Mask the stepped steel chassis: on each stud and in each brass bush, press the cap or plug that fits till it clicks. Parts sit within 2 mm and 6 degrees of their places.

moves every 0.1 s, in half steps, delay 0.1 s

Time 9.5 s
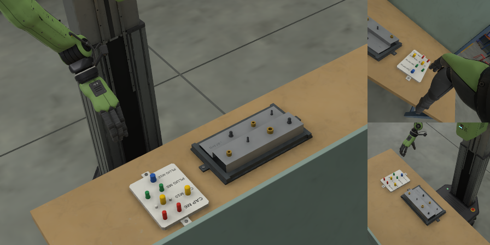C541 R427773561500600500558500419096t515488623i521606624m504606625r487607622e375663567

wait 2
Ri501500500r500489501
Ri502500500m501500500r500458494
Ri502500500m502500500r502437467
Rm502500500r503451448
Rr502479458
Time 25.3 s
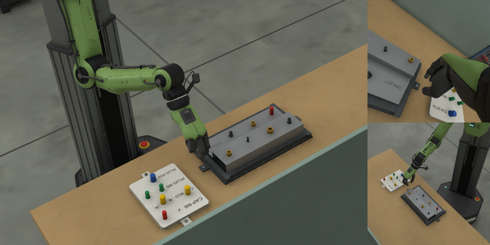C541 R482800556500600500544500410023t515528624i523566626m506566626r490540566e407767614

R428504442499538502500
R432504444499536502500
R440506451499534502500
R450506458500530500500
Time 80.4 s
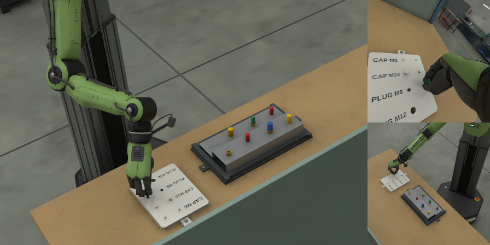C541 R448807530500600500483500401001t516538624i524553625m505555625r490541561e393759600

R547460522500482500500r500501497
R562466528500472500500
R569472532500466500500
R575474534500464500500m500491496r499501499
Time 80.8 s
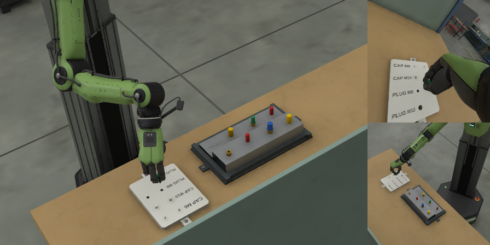C541 R459798535500600500498500400001t516538624i524553625m505555625r490542557e397759601

R578476536500464500500
R581478535500464500500
R584478537500464500500
R585480540500464500500
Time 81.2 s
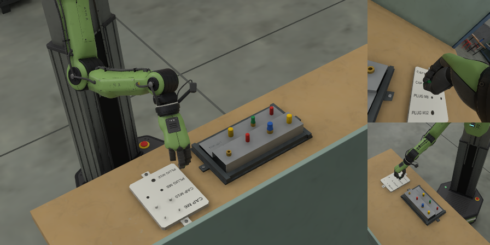C541 R473794541500600500522500403001t516538624i524553625m506556625r489543556e406761604

R587482541500466500500
R590484540501466498500
R584488537501468498500
R575494534500472500500
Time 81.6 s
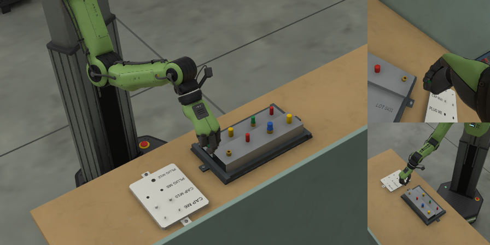C541 R495789551500600500550500413001t516538624i524553625m506555625r489543556e420762608

R554504526500480500500
R535510518500486500500
R518506509
hold
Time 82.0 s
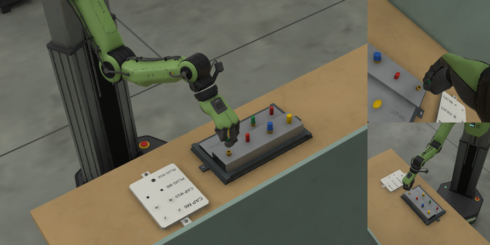C541 R505790556499600500562501421001t516538624i524553625m506555625r489543556e429761612

hold
hold
R500512504
R499522506500498500500
R498522504
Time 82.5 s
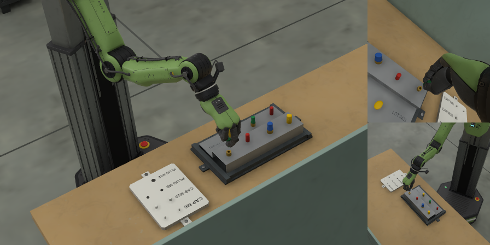C541 R505791556500600500562500421001t516538624i524553625m506555625r489543556e429761613

R499518502
R500518500
R500518500
hold
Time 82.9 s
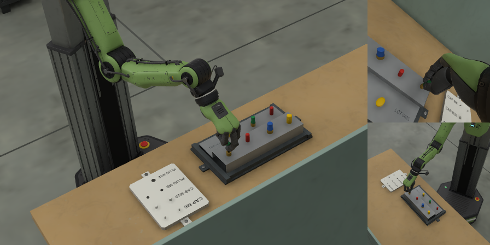C541 R505795556500600500563501422001t516538624i524553625m506555625r489543556e429762614

R500502500498500499500
hold
R500500500500500500500
hold
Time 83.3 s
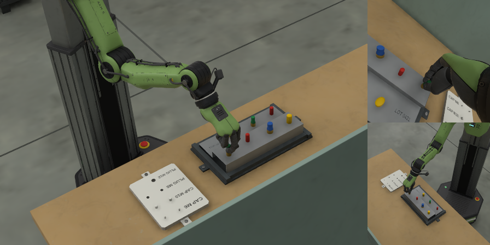C541 R505797556500600500563500422001t516538624i524553625m506555625r489543556e428762614

hold
R501506503
R501514503500498500500t500514494r500501499
R499516502
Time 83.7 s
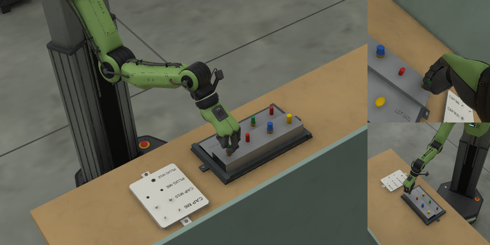C541 R505797556500600500563500422001t516538624i524553625m506556625r489543556e428762614

R499516502
hold
hold
R499508502
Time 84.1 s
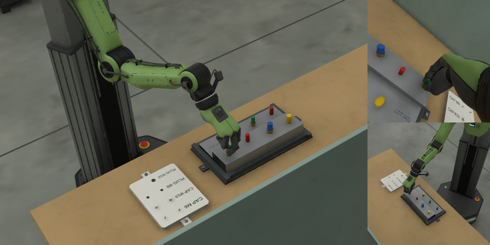C541 R505798556501600499563499423001t515538623i523552625m506555625r489543555e428762614

R499502502
R499498502
R499494502
hold
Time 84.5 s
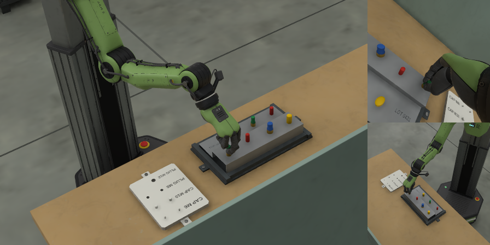C541 R505798556500600500563500423001t515538623i523552625m506555625r489543555e428762614

hold
Rt500511496i499495498m500493496
R501498503t500504499i500498499m500498499
Rt500499500i500501500m500501500
R499494502t500498500i500502500m500502500
R500482500500502500500t500497500i500503500m500503500
R500468500t500496500i500504500m500504500
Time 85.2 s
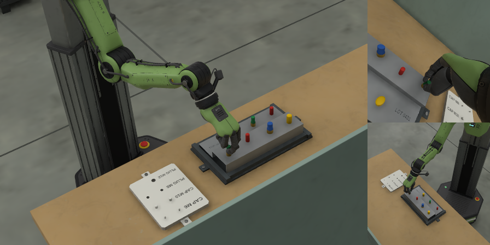C541 R505797557500600500563500422006t515536624i524555625m506558626r489543555e428762614

R498452504500502500500t500488500i500514500m500513499r500498504
R495442509500502500500t500480501i500518500m500519500r501497506
R488432519t500480501i499521500m500519500r501498507
R481428528t500488500i499515500r500499506
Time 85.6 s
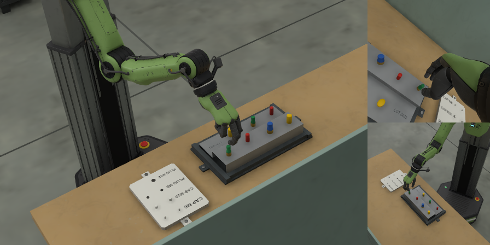C541 R504786558500600500562500421037t515520624i524571625m506574625r490541560e429761613

R478434534i500508500
R477448535r500500503
R480462530t500499500
R486476522
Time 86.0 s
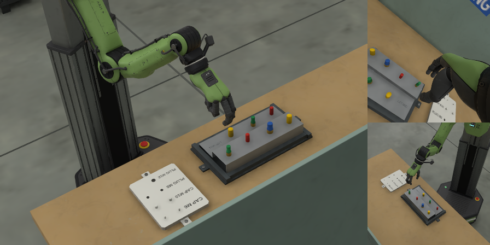C541 R500773564500600499562499421055t515513624i524582625m506582625r490540565e428762613

R494488512m501500500
hold
hold
hold
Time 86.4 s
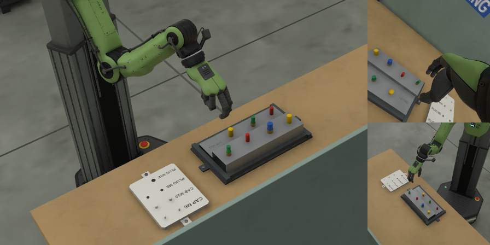C541 R498770567500600500562500421056t515512624i524582625m507582625r490541566e428762613

hold
hold
hold
hold
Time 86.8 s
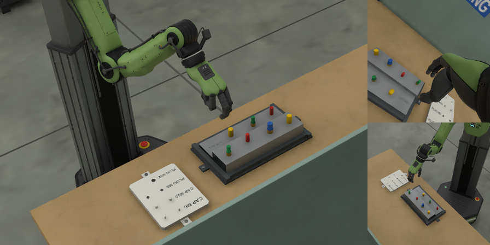C541 R498770567500600500562500421056t515512624i524582625m507582625r490541566e428762613

hold
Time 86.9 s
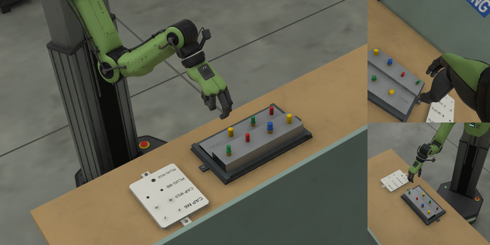C541 R498770567500600500562500421056t515512624i524582625m507582625r490541566e428762613

hold
hold
hold
hold
hold
hold
hold
hold
hold
hold
hold
hold
R500500500
done
